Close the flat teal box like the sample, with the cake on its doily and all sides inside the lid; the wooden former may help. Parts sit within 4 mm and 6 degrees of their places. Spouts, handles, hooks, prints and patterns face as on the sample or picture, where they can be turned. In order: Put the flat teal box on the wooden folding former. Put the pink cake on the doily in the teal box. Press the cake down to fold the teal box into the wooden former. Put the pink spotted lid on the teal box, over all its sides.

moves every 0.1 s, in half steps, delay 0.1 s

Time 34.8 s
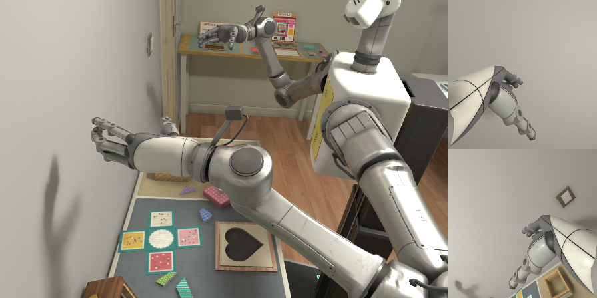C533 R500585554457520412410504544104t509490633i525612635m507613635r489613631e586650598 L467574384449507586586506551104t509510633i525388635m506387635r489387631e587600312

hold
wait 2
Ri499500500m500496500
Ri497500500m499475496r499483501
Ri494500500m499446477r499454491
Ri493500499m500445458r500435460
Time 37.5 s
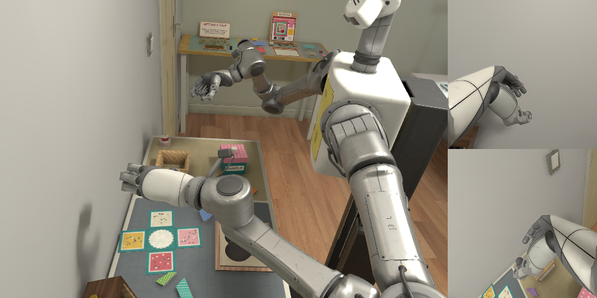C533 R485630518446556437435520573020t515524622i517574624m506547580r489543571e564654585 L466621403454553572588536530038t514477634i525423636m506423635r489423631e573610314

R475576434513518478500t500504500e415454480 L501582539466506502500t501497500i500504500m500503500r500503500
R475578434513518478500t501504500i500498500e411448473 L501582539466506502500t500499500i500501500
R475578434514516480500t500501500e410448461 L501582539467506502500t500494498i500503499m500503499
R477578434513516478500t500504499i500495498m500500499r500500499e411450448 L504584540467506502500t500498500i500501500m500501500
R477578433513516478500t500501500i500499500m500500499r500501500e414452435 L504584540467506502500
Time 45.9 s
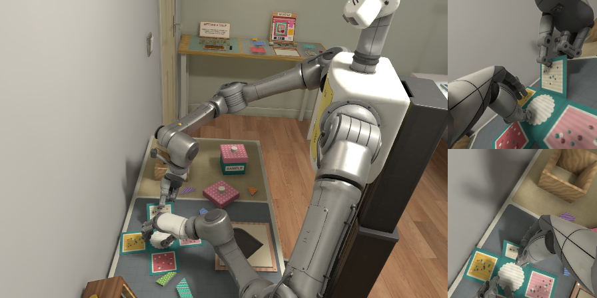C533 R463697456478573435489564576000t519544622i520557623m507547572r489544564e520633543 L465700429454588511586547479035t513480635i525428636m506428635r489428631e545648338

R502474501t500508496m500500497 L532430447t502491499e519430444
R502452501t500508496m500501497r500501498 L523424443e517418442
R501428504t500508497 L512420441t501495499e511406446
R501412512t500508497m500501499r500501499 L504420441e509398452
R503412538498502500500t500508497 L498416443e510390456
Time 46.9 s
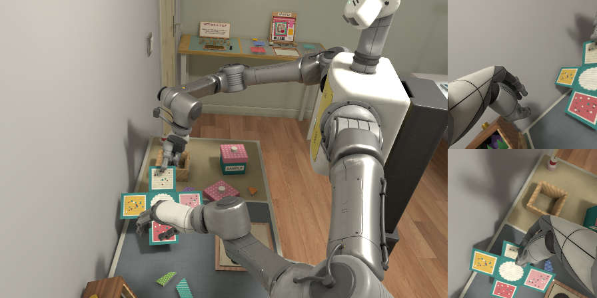C533 R464669478476571434492566575000t519544622i520557623m507549568r489546560e523619567 L470659398455588512586547479026t515470634i525428636m506428635r489428631e554587316

R504476606t500508496e544492578 L499448463
R504476606496502501500t500508496 L500464475
R504476606496504499500t500508497 L501480487
R504474606496504499500t500508497
R503474604496504499500t500509497
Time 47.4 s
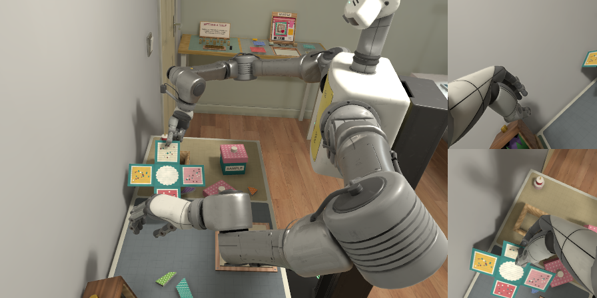C533 R464663507474569432495569572000t519544622i520557623m507549568r489546560e537615588 L469648391454588512586547479026t515470634i525428636m506428635r489428631e553565320

R504474606498504500500t500509497
R506478608498504500500t500509497
R504480606496504499500t500509496
R504486600496504499500t500508496
R504492590496504501500t500508496
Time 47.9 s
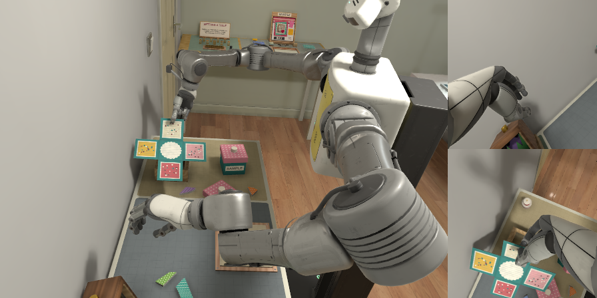C533 R464657535472567431498571570000t519544622i520557623m507549568r489546560e551610602 L469648391454588512586547479026t515470634i525428636m506428635r489428631e553565320

R504510557t500508497 L502498500
R502524524t500509497i501492496
R501520504t500509497
R502508500t500509497
Rt500509497
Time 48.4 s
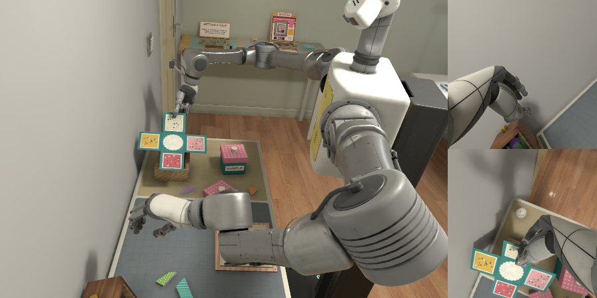C533 R465660546471566430498572569000t519544622i520557623m507549568r489546560e556611605 L469649391454588511586547479026t515470634i525428636m506428635r489428631e553566320

Rt500508496
Rt500508496
Rt500508496
Rt500509497
Rt500509497
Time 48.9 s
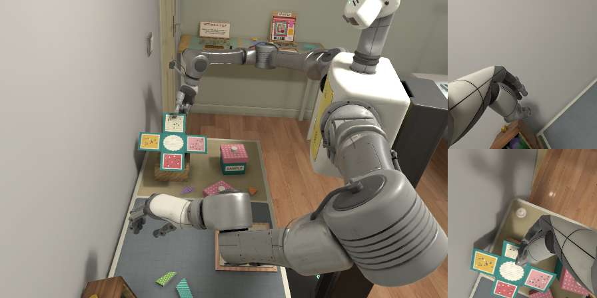C533 R465660546471566431498572569000t519544622i520557624m507549568r489546560e556611605 L469649391454588511586547479026t515470634i525428636m506428635r489428631e553566320

Rt500509497
Rt500508496
Rt500508496
Rt500508496
Rt500509497
Rt500509497 L505496497
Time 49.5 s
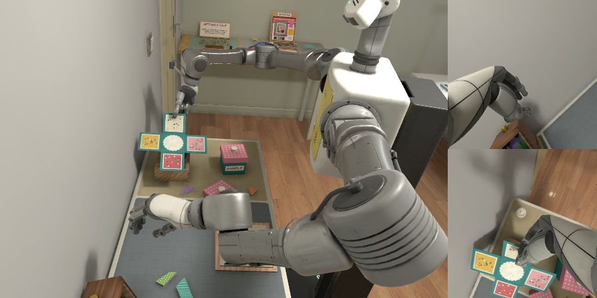C533 R465660546471566431498572569000t519544622i520557624m507549568r489546560e556611605 L469649391454588511586547479026t515470634i525428636m506428635r489428631e553566320

Rt500509497
R502498501t500508496 L504498499
Rt500508496
Rt500508496
R503508503498502499500t500509497
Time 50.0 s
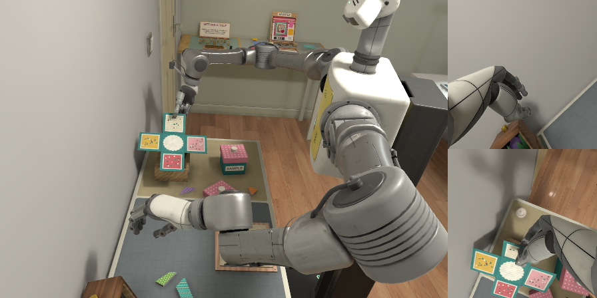C533 R465660546471566431498572569000t519544622i520557624m507549568r489546560e556611605 L469649390454588512586547479026t515470634i525428636m506428635r489428631e553565320

R501524506491502498500t500509497
R502538510487502497500t500509497
R503546512486504495500t500509496
R503548512484506496500t500509496
R505550511484504496500t500508496
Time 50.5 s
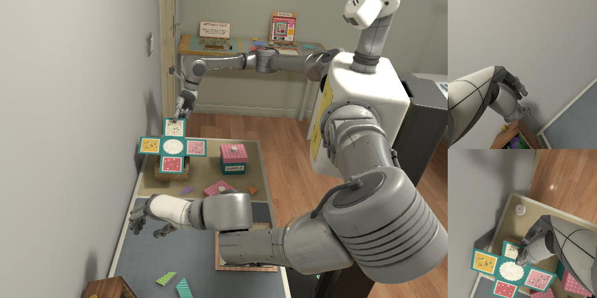C533 R465669547471560425502578562000t519544622i520557624m507549568r489546560e559619604 L469649390454588512586547479026t515470634i525428636m506428635r489428631e553565320

R505550511484504496500t500508496
R502548510485504498500t500508497
R504544509487504497500t500509497
R504538507491504498500t500509497
R503530503496502499500t500509496
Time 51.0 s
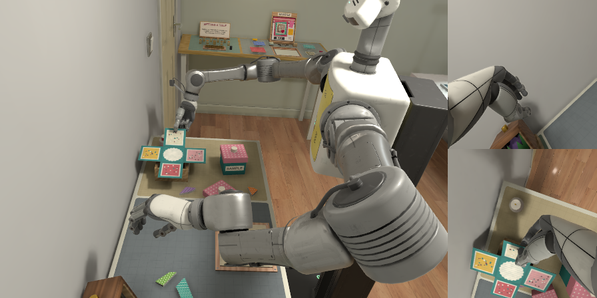C533 R465682550470551419508586551000t519544622i520557624m507549568r489546560e561627602 L469649390454588511586547479026t515470634i525428636m506428635r489428631e553565320

R502524501t500509496
R502516500t500509496
Rt499508497
Rt499508497
Rt499509496
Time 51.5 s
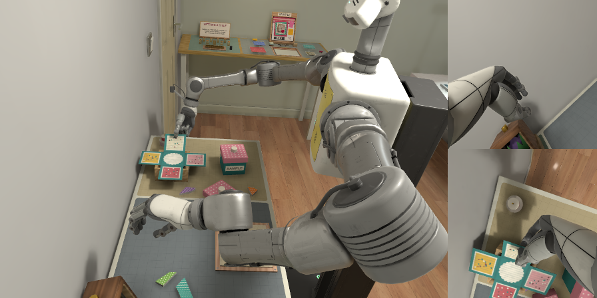C533 R465686550470550419508586550000t519544622i520557624m507549568r489546560e562629601 L469649390454588511586547479026t515470634i525428636m506428635r489428631e553565320

Rt499509496
Rt500504498i501496498
Rt500500501i500499500
Rt500499500i500501500
hold
Rt500499499i500501499
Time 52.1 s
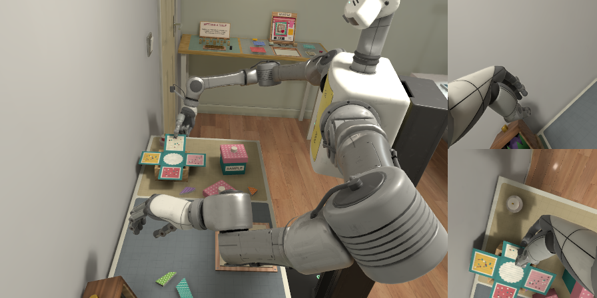C533 R465686550470550419508586550000t518543622i520558624m507549568r489546560e562629601 L469649390454588511586547479026t515470634i525428636m506428635r489428631e553565320

hold
Rt499495500i499505500m500500501r500500501
Rt499494500i499506500m500499506r500498505
Rt499496500m500498508r500497507
Rm500498508r500498507
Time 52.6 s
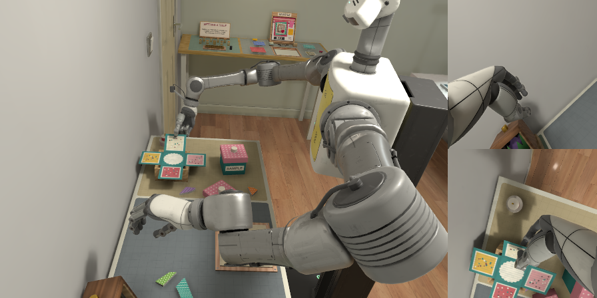C533 R465686550470550419508586550003t517537622i519564623m507547573r489544565e562629601 L469649390454588511586547479026t515470634i525428636m506428635r489428631e553565320

Rm500500505r500500505
Rm500501504r500500504
Rm500500502
Rm500500502
hold
R501494504502498501500t499495500i499504500
